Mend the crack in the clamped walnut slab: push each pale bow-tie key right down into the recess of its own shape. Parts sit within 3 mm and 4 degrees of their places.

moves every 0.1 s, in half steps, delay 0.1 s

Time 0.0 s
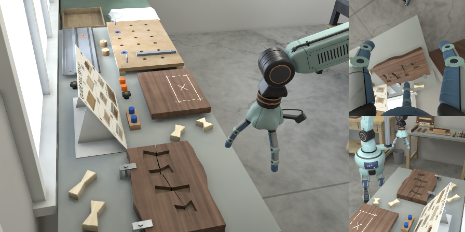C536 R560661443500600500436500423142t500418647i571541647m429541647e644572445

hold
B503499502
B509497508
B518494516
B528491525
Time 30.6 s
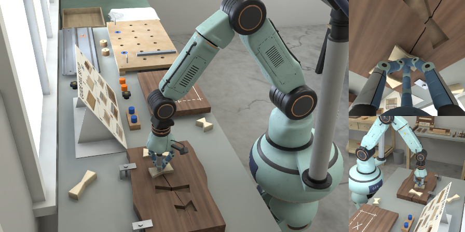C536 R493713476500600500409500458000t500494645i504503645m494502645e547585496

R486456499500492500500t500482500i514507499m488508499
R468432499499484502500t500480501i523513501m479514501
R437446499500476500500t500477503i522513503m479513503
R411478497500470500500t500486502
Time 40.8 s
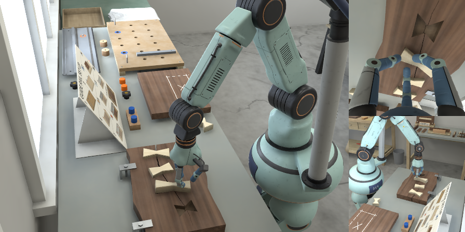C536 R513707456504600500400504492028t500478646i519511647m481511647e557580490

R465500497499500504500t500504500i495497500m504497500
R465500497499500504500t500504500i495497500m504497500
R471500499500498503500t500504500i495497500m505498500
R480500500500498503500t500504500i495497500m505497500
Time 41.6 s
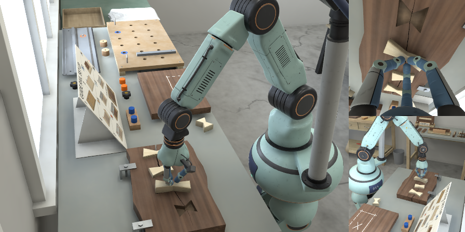C536 R503707455500600500400500492006t500487647i508505647m491505647e553582489

R500512500t500506499m505497499
R500512500t500505500m504498499
R502516501t500503499i495498498m505498498
R502520501t500504498i492496497m507497497
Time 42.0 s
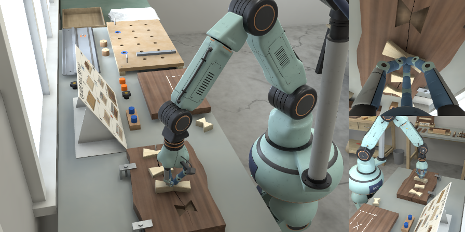C536 R503709455499600500400499492000t500491647i507503647m493503647e552583488

R500522500t500505497
R502518501t500509495i487493492m513493492
R502520501t500521487i474485479m526485479
R502522501t500530478i464480463m536480464
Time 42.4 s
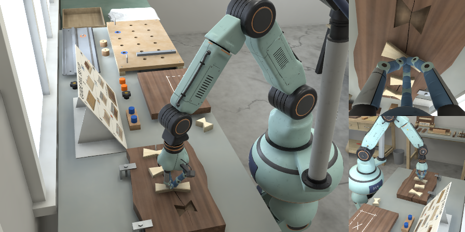C536 R503712455499600500400499492000t500492647i506503648m494503647e551584488

R502526501t500530477i463480462m537480463
R502528501i464480463
R502528501t500526481i467481469m534482469
R502528501t500527481i466481468m534481468
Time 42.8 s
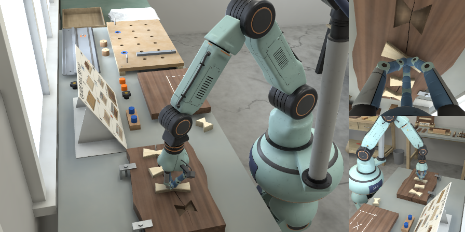C536 R503712455499600500400499492000t500494646i504502646m495502646e550584487

Rt500527480i466481467m535481467
Rt500528479i465480465m535481465
R502526501m535481466
R502510501t500517487i476487478m525487478
R502488504t500495497i500501495m500501495
R509454519501508498500t500479500i519511500m482512500
R516430539500516500500t500479502i521513502m480513502
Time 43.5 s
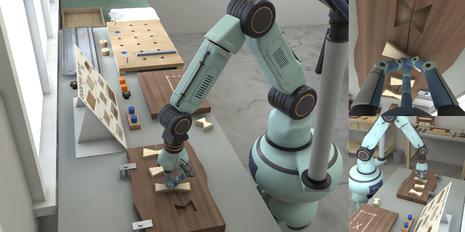C536 R503710456500600500400500492000t500491644i506502644m494502644e551584488

R527448569500522500500t500482503i519511503m482511503
R536478590500526500500
R537496599500530500500
R537500599501532498500i501501500
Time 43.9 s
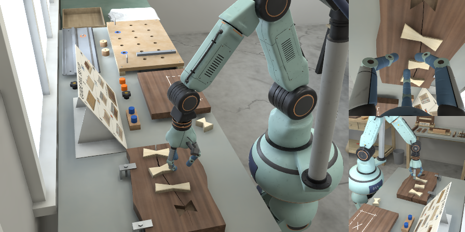C536 R509701472499600499401499510042t500470647i525514647m475514646e562576497

R538500597501532498500
R538500597501534498500
R537500599503536500500
R538500597503538500500
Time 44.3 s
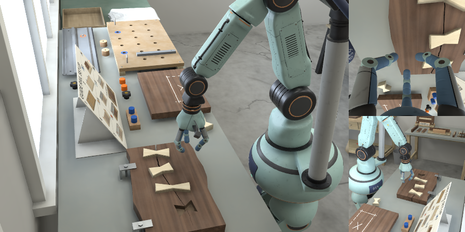C536 R517701494500600499406500535044t500470647i526515647m474515646e570572506

R537500596501536498500
R537500596501536498500
R537500596503536500500
R539500600503534500500
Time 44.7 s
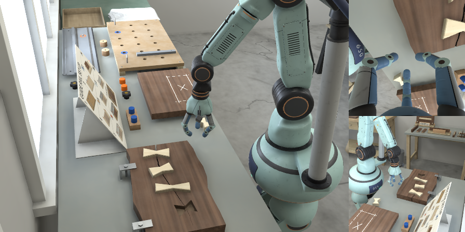C536 R526701515500600499419501559044t500470647i526515647m474515646e578570510

R539504600503532500500
R535510597503530500500
R535522595501526498500
R531532587501522498500
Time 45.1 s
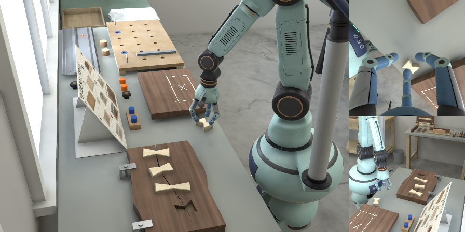C536 R534703536500600499436500577044t500470647i526515647m474515646e580569513

R523536566503516500500
R515532541503510500500
R507520517
hold
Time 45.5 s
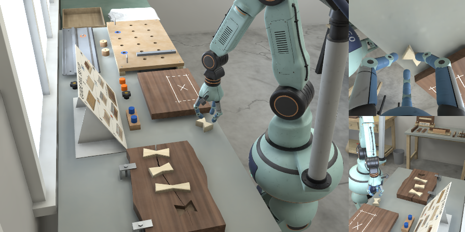C536 R539710548500600500444500583044t500470647i526515647m474515646e573572520

hold
hold
R498512503
R495526506500498500500
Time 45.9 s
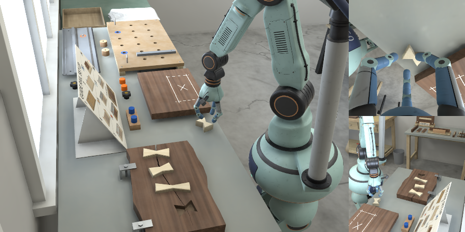C536 R539710548500600500444500583044t500470647i526515647m474515646e572572520

R493540507
R494550508500498500500
R496546505
R499534502
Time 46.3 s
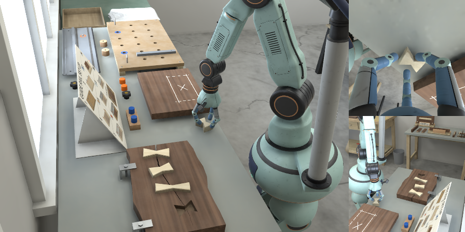C536 R538719550501600500443500582044t500470647i526515647m474515646e564576526

R500516500
hold
R500500500
hold
Rt500505500i496498500m504498500
hold
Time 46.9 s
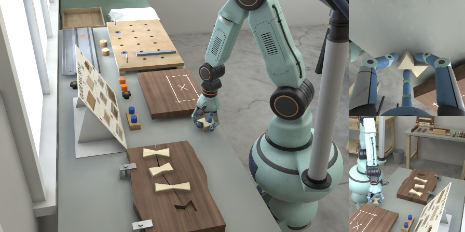C536 R537723550500600500443500582044t500470647i526515647m474515646e560579529

Rt500505500i496498500m504498500
Rt500505500i496497500m504498500
Rt500505500i496497500m504498500
Rt500505500i496497500m504498500
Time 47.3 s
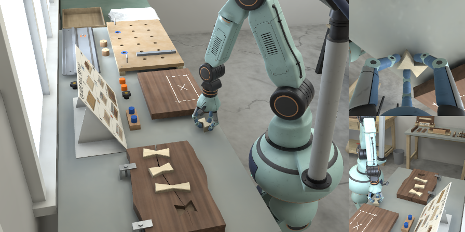C536 R537723550500600500443500582033t500476647i522513647m478513647e560579529

Rt500505500i495498500m504498500
Rt500505500i495498500m504497500
Rt500502499i498499499m501499499
Rt500510495i488493493m512493493
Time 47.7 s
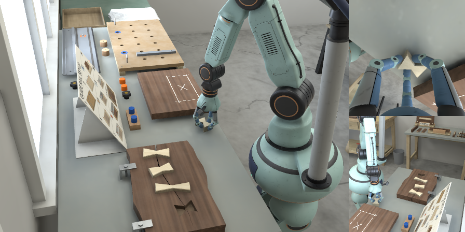C536 R537722550500600500443500582025t500481647i518510647m482511647e560579529

Rt500518490i478487486m522487486
Rt500523486i472484480m529483480
Rt500522487i473484481m528484481
Rt500521488m527484482
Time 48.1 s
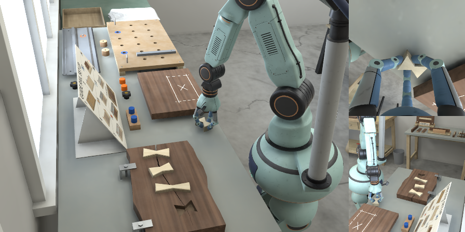C536 R537723550500600500443500582021t500483646i516510646m483510646e560579529

hold
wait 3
R500496500
R500480500
R501458498
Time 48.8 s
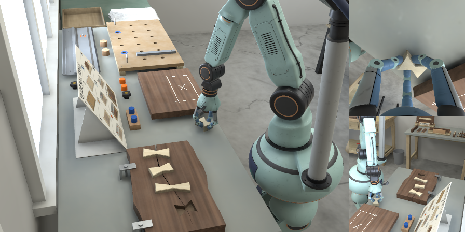C536 R537722550500600500443500582021t500483645i516510646m483511646e560578529

R500430493500494500500
R497410483500488500500
R491422454500480500500
R485448422500474500500
